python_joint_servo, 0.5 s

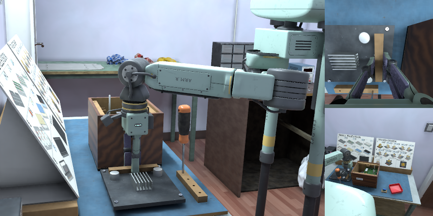R joints -74 98 86 105 81 92 -34, 684 173 51, -1 0 -100, 4 -100 0, 19. Torso joints 612. Base. Camera 868 1120 441, -25 -94 -24, -97 25 4
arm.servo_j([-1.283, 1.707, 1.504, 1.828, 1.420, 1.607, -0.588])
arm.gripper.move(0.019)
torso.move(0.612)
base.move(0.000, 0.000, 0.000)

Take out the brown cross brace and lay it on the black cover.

arm.servo_j([-1.284, 1.704, 1.509, 1.830, 1.426, 1.602, -0.589])
arm.gripper.move(0.036)
